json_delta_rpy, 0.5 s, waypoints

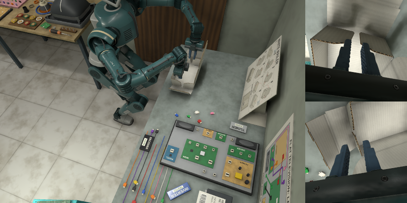R 490 -181 869, 0 24 -97, 0 97 24, 26. L 501 57 788, -4 -14 -99, 100 -2 -3, 19. Base. Camera 705 -1056 1876, -25 52 -81, 94 33 -7

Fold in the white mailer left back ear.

{"right": {"position": {"x": 0.0, "y": -100.1, "z": -39.1}, "rotation": {"roll": 13.7, "pitch": 0.4, "yaw": 0.1}}, "left": {"position": {"x": 1.6, "y": 0.6, "z": -8.9}, "rotation": {"roll": 0.3, "pitch": 0.3, "yaw": 0.1}, "grip": 0.18}, "base": {"forward": 0.0, "left": -0.1, "turn_left": 0.0}}
